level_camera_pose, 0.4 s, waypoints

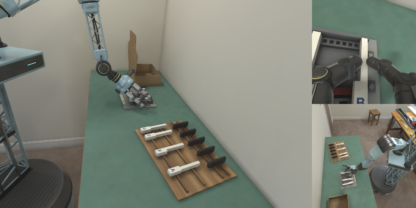R -38 502 1013, 78 62 9, 29 -23 -93, 6, tips 0 -15 175, 30 99 175, 0 14 177, -30 99 175. Base. Camera 555, 5 47 88, 100 -10 0
R490626503578562509529477407006t500500500i500500500m500500500r500500500 B500500500

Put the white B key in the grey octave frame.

R491629503578562509529477407000t500517493m500473487
